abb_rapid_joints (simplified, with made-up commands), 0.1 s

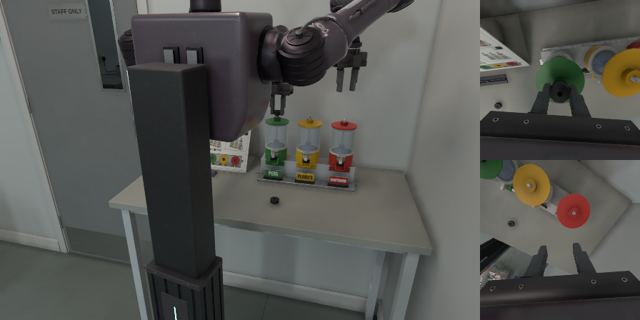R joints 125 34 -123 80 -83 31 84, 560 -252 1260, 0 1 -100, 71 -70 -1, 43. L joints 105 0 -115 62 -74 25 150, 573 5 1145, 0 0 -100, -3 -100 0, 31. Torso joints 913. Base. Camera -650 -433 1491, 82 41 -39, 44 -90 -2
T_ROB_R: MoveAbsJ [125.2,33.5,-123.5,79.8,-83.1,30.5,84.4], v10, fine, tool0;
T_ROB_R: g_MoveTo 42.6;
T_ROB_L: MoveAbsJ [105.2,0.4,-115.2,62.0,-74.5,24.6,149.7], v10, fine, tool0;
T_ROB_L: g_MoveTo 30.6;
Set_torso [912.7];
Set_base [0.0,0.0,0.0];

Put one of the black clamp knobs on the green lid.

T_ROB_L: MoveAbsJ [105.1,0.6,-115.2,62.1,-74.4,24.5,149.8], v10, fine, tool0;
T_ROB_L: g_MoveTo 0.0;
Set_base [-0.1,0.0,0.0];
